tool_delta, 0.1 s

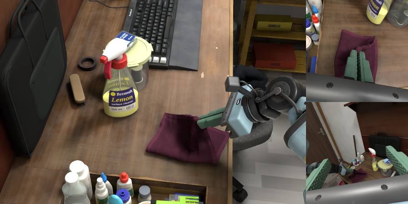R 367 346 1056, -78 7 -62, -62 2 78, 110. L 118 748 671, -72 64 26, 35 1 93, 3. Camera 852, 0 71 70, 100 0 0

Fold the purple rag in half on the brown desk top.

R500500500 L485497500500500500497
